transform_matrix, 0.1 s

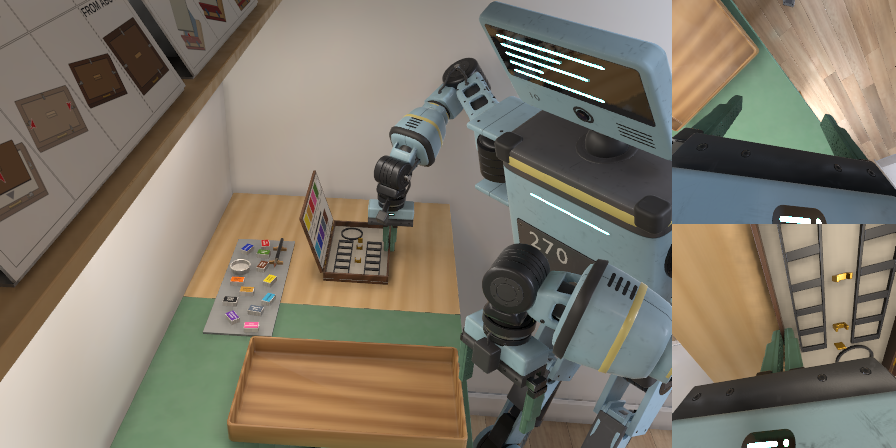R 136 -495 29, -2 -2 -100, 77 -64 0, 5. L 470 167 243, 0 0 -100, 0 100 0, 110. Base. Camera 1054 619 949, -48 -71 -51, -83 56 1
right matrix: 0.637 0.770 -0.017 0.136 0.770 -0.638 -0.017 -0.495 -0.024 -0.002 -1.000 0.029; gripper: 0.005
left matrix: -1.000 -0.001 0.000 0.470 -0.001 1.000 0.000 0.167 0.000 0.000 -1.000 0.243; gripper: 0.110
base: 0.000 0.000 0.000

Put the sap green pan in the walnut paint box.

right matrix: 0.631 0.776 -0.024 0.135 0.776 -0.631 -0.012 -0.494 -0.024 -0.011 -1.000 0.029; gripper: 0.038
left matrix: -1.000 -0.001 0.000 0.470 -0.001 1.000 0.000 0.168 0.000 0.000 -1.000 0.244
base: 0.000 0.000 -0.001
